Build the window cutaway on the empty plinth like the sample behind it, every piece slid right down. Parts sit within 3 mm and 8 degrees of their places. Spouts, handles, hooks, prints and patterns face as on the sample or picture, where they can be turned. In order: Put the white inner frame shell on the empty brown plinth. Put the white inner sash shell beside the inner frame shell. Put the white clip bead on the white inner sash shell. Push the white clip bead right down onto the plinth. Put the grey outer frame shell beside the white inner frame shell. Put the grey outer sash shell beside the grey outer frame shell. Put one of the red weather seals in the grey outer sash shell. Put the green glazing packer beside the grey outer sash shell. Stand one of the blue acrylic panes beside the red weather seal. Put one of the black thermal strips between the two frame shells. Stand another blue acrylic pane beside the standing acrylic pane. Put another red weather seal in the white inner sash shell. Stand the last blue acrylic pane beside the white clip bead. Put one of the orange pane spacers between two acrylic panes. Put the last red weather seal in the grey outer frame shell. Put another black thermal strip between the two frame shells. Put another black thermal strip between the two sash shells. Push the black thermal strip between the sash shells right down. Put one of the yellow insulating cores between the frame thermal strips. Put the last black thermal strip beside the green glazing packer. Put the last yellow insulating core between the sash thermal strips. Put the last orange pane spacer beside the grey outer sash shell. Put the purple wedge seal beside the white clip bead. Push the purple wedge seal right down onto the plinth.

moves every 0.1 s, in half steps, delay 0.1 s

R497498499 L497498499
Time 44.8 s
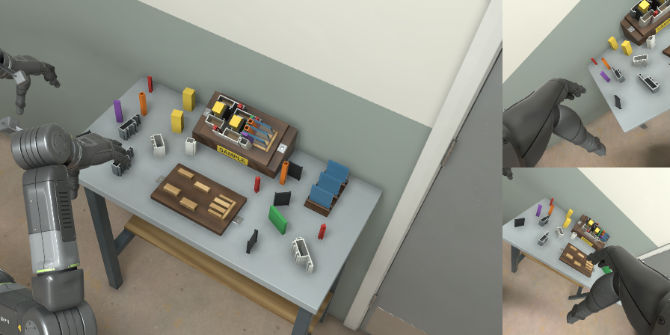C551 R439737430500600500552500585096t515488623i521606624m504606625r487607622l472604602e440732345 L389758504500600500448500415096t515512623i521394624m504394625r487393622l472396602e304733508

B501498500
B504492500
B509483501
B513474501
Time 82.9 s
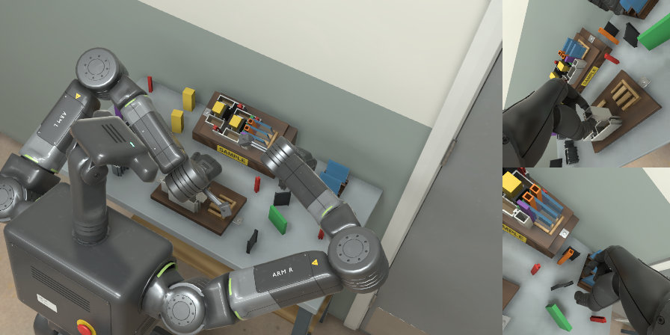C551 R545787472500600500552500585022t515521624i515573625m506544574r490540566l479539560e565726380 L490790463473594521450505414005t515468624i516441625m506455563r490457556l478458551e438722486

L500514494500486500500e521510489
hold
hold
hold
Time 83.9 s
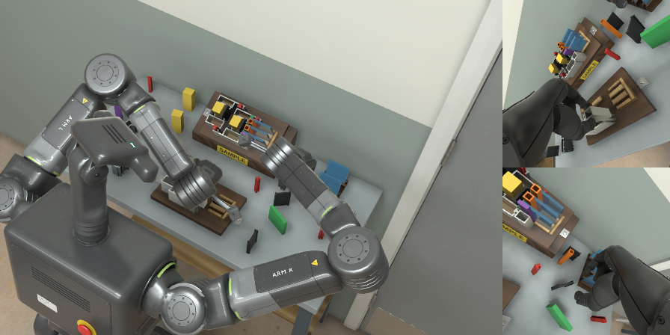C551 R544788472500600500552500585022t515521624i515573625m506544574r490540566l479539560e565726381 L490792462472594520455505411005t515468624i516441625m506455563r490457556l478458551e440723485

Lt503482494
hold
hold
L498500501497504499500
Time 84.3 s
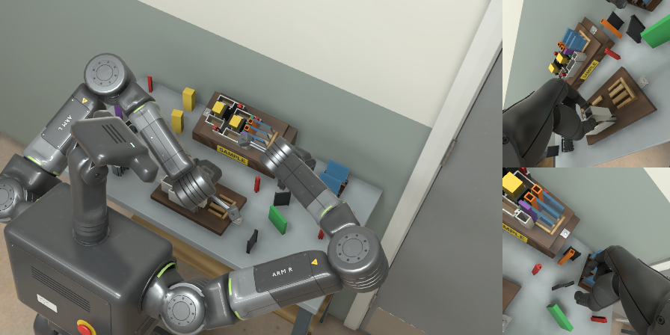C551 R544788472500600500552500585022t515521624i515573625m506544574r490540566l479539560e565726381 L490792462472594520455505411005t516468624i516441625m506455563r490457556l478458551e440723485

L498504501496508500500
L498508501496508500500
L496510500
L497508499
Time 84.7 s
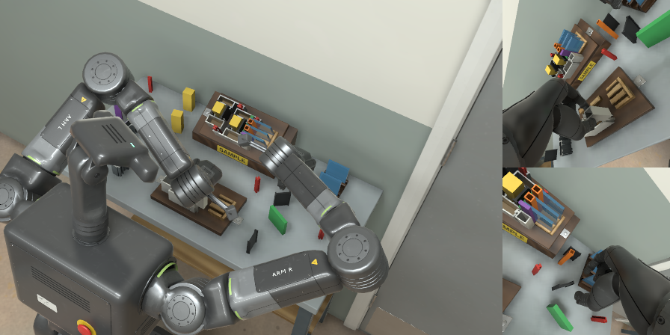C551 R544788472500600500552500585022t515521624i515573625m506544574r490540566l479539560e565726381 L490794463473594518451503413005t516468624i516441625m506455563r490457556l478458551e439724486

hold
hold
hold
L496504500497502499500e496510510
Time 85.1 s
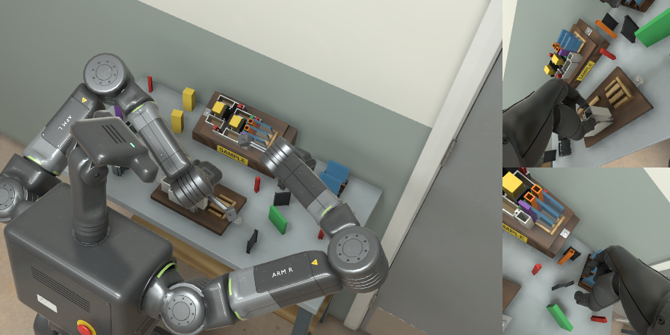C551 R544788472500600500552500585022t515521624i515573625m506544574r490540566l479539560e565726381 L490794463473594519451503413005t516468624i516441625m506455563r490457556l478458551e439725486

L494506502497504499500e494522518
L494508502497504499500e495520515
L494510500
hold
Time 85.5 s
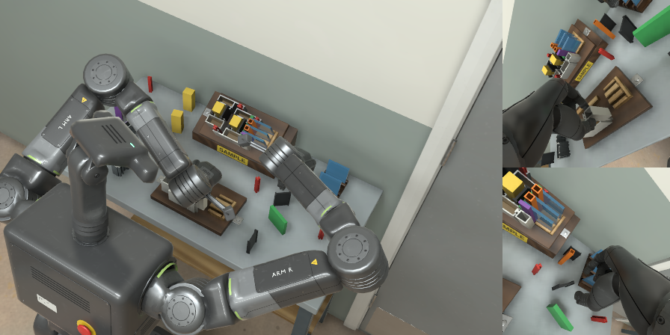C551 R544788472500600499552500585022t515521624i515573625m506544574r490540566l479539560e565726381 L490795463474595518449502414005t516468624i516441625m506455563r490457556l478458551e438727488

L496506500
hold
hold
hold
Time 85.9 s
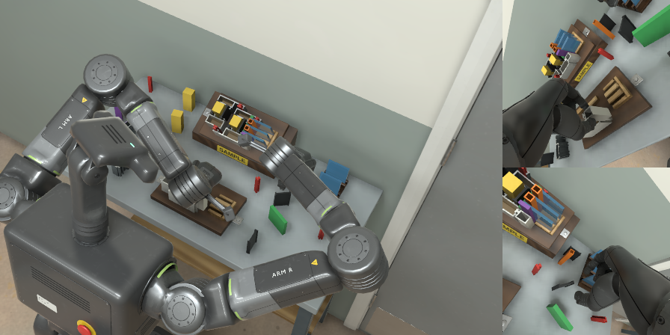C551 R544788472500600500552500585022t515521624i515573625m506544574r490540566l479539560e565726381 L490795463474595518449502414005t516468624i516441625m506455563r490457556l478458551e438728488

L496500500t501491498i501510497
L495498498t500499500i500501500
Lt500501500i500499500
L494498496t500501500i500498500
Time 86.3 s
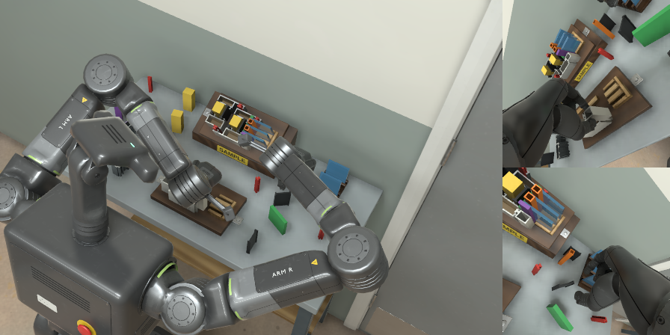C551 R544788472500600499552500585022t515521624i515573625m506544574r490540566l479539560e565726381 L490795463474595517449502414007t516470624i515440626m506455563r490457556l478458551e438727488

L494492496t500502500
L495484498t500503500i499498500
L497478499i499497500e495482493
L498476501t500501500e492472490
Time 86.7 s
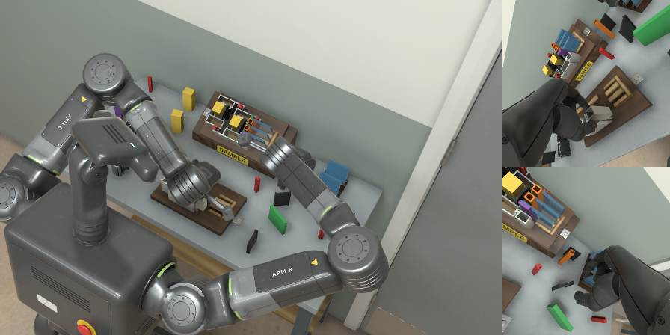C551 R544787472500600500552500585022t515521624i515573625m506544574r490540566l479539560e565726380 L490793462474595518449502414011t515473624i515437626m506455563r490457556l478458551e437726488

L497476499t500499500e491470489
L497478499499500498500t500499500i500498500m500500502r500501502l500501501e487474495
L492486497494500490500t500501500m500501507r500502506l501502505e477486507
L487490495487500479500t500501500m500500506r500501504l500501503e463496521
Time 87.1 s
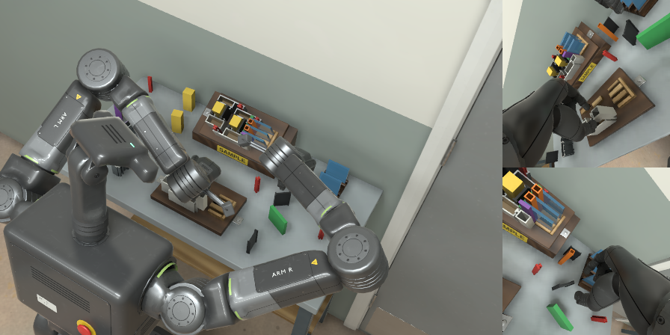C551 R544787472500600500552500585022t515521624i515573625m506544574r490540566l479539560e565726381 L490789462476596516449502414012t515472624i515434626m507456565r490458558l478459552e435721487

L482498492483500475500i500499500m500500503r501503504l501502505
L482498494481500475500m500502504r500502504l501501504
L482498494481500475500m500502504l501501504
L484496493483498475500m500500505r500500502
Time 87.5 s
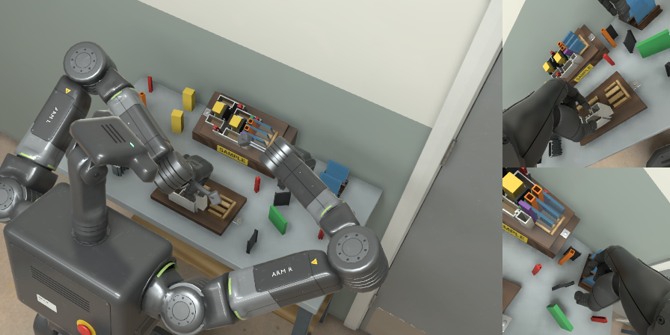C551 R544788472500600500552500585022t515521624i515573625m506544574r490540566l479539560e565726381 L487789461492600505449500414012t515473624i515433626m507458571r490461564l479461558e426723493

L487498495489498483500m500500502r500500502l500500502
Lm500499502r500499502l500500501
hold
hold
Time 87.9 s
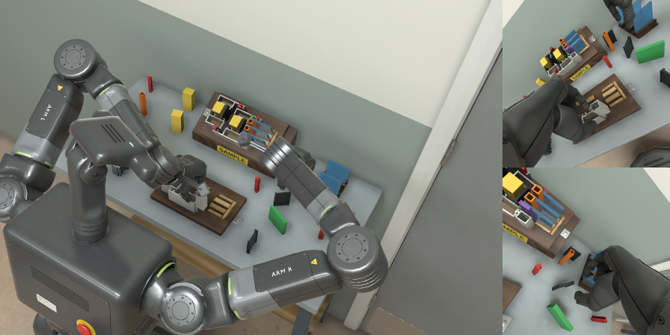C551 R544787472500600500552500585022t515521624i515573625m506544574r490540566l479539560e565726380 L486789460500600500450500413013t515473624i515433626m507457574r490460566l479461560e422725496

L497502499
L496508500500502500500
L496512500
L496514500
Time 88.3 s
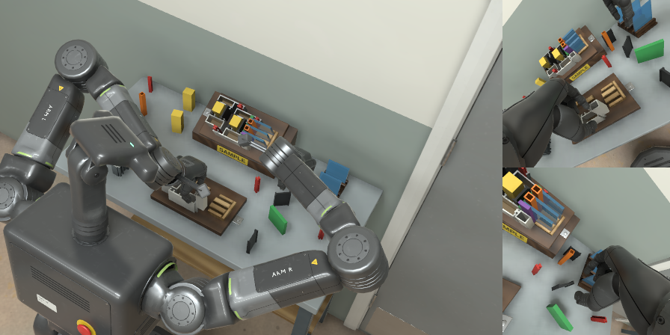C551 R544787472500600500552500585022t515521624i515573625m506544574r490540566l479539560e565726380 L486790460500600500449500414013t515473624i515433626m507457574r490460566l479461560e422726496

L496520500
L497528497
L497532499
L497534497
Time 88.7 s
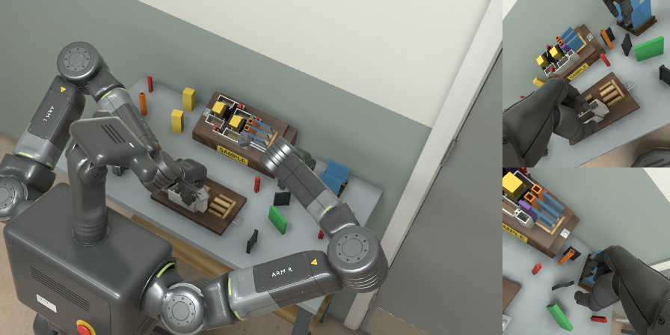C551 R544788472500600500552500585022t515521624i515573625m506544574r490540566l479539560e565726381 L486794460500600500449500414013t515473624i515434625m507457574r490460566l479461560e423728497

L497534499
L497532497e513512499
L497522499i500498500
hold
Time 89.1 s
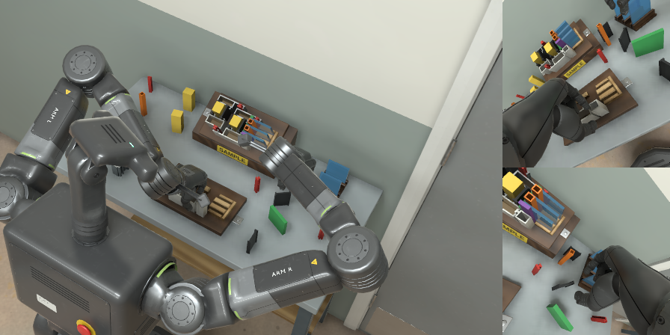C551 R544788472500600499552500585022t515521624i515573625m506544574r490540566l479539560e565726381 L487799460501600500450501414012t515473624i515435625m507457574r490460566l479461560e425729497

hold
hold
L497504497i500497501
L497496497i500496501
L497484499
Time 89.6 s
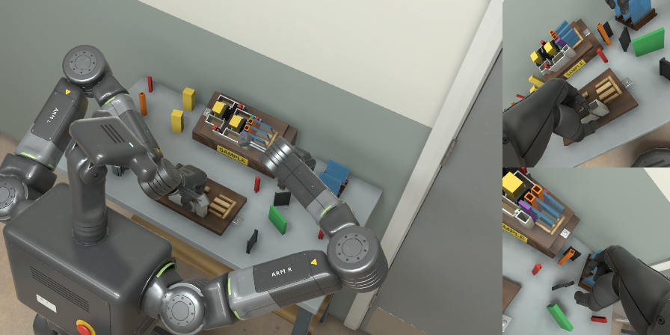C551 R544788472500600499552500585022t515521624i515573625m506544574r490540566l479539560e565726381 L486799460500600500450500414013t515473624i515434625m507457574r490460566l479461560e425729497

L497474499500500500500
L496476500i500501500
hold
Li500502500
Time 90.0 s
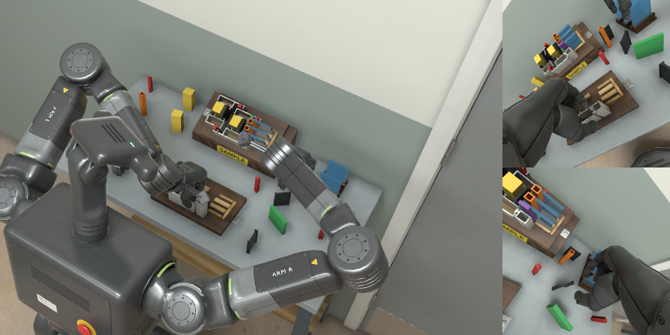C551 R544787472500600500552500585022t515521624i515573625m506544574r490540566l479539560e565726380 L486795460500600500450500414013t515473624i515432625m507457574r490460566l479461560e424728496

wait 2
Rt500494500i500505500 L489482511500494500500
L476466525500486500500
L454460551500476500500
R492496501 L435468572500470500500
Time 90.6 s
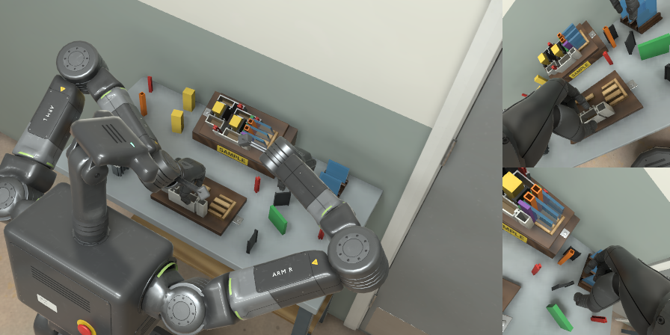C551 R544788472500600500552500585029t515517624i515577625m506544574r490540566l479539560e565726380 L484791463500600500455500411013t515473624i515433625m507457574r490460566l479461560e418726498

R476490505500492500500 L423478588500466500500e401496521
R454484510500482500500 L421484591500466500500e398500516
R427486517500472500500 L422486590500464500500
R406490523500464500500 L422488588500464500500
